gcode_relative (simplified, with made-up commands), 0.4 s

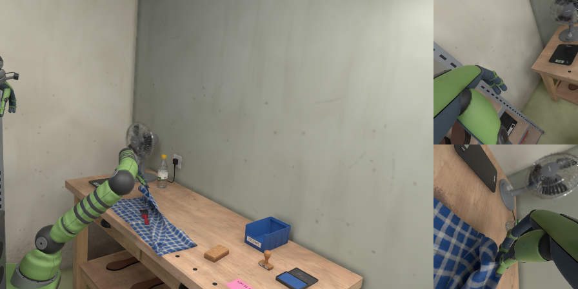R 517 -619 131, 11 -55 -83, 99 13 4, 0, tips 14 28 147, 22 44 143, 5 42 143. L 361 20 508, 0 0 -100, -100 0 0, 118, tips 15 27 141, 23 -110 144, 6 -110 144. Camera -1447 -578 816, 95 -21 -21, -19 -98 10

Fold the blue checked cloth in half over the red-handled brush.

T1 G91 G1 X-6.8 Y73.0 Z-40.4 A-14.2 B-0.7 C9.0 S0.0
T2 G91 G1 X-0.3 Y-0.2 Z0.0
